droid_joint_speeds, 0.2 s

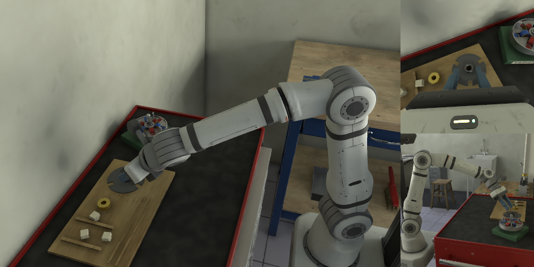R joints -22 10 103 -43 41 -112, 630 123 54, 64 -23 -73, -33 -94 1, 40. Torso joints 327. Base. Camera 272 709 708, 21 -75 -62, -96 -28 0

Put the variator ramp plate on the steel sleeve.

[0.00, 0.00, 0.01, -0.01, -0.01, 0.02, 0.64, 0.000, 0.000, 0.000, 0.00]
